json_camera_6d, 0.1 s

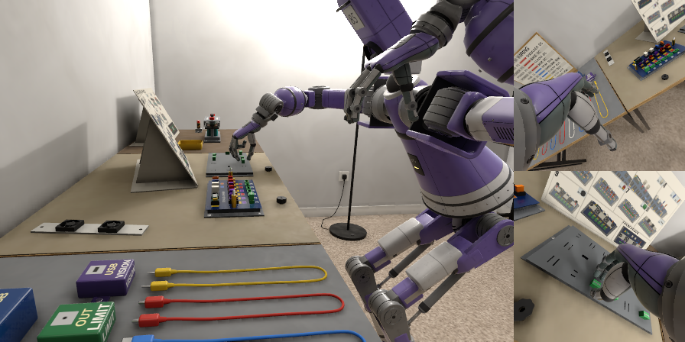R -51 -53 1264, -2 96 27, -99 2 -13, 24, tips 15 27 125, 24 66 126, 6 67 126, -10 40 66. L 223 -100 596, -1 97 26, 99 -2 10, 96, tips 15 12 123, 21 -106 124, 4 -106 125, -13 -107 122. Base. Camera 317, 1 -96 -26
{"right": {"position": [-0.051, -0.053, 1.264], "rotation": [0.127, 0.269, -0.955, -0.992, 0.019, -0.127], "gripper": 0.024, "thumb": [0.015, 0.027, 0.125], "index": [0.024, 0.066, 0.126], "middle": [0.006, 0.067, 0.126], "ring": [-0.010, 0.040, 0.066]}, "left": {"position": [0.223, -0.100, 0.596], "rotation": [-0.103, -0.261, 0.960, 0.995, -0.017, 0.102], "gripper": 0.096, "thumb": [0.015, 0.012, 0.123], "index": [0.021, -0.106, 0.124], "middle": [0.004, -0.106, 0.125], "ring": [-0.013, -0.107, 0.122]}, "base": [0.000, 0.000, 0.000]}

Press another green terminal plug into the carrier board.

{"right": {"position": [-0.051, -0.049, 1.266], "rotation": [0.126, 0.268, -0.955, -0.992, 0.018, -0.126], "gripper": 0.018, "thumb": [0.015, 0.032, 0.125], "index": [0.024, 0.061, 0.126], "middle": [0.006, 0.062, 0.126], "ring": [-0.010, 0.040, 0.065]}, "left": {"position": [0.222, -0.100, 0.596], "rotation": [-0.103, -0.261, 0.960, 0.995, -0.017, 0.102], "gripper": 0.096, "thumb": [0.015, 0.012, 0.123], "index": [0.021, -0.106, 0.124], "middle": [0.004, -0.106, 0.125], "ring": [-0.013, -0.107, 0.122]}, "base": [0.000, 0.000, 0.000]}
